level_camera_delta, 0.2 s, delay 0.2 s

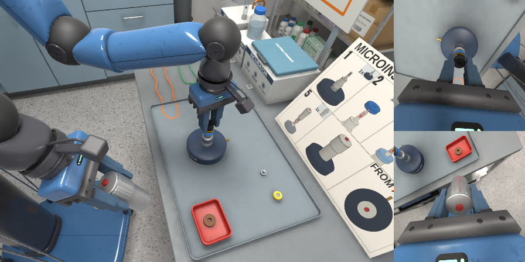R -120 396 174, 51 86 2, 3 0 -100, 46. L 48 446 378, 0 100 0, -87 0 -49, 24. Camera 564, 3 79 62, 100 -4 0

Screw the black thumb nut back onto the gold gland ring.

R500499500500500500490 L499501499500596500477
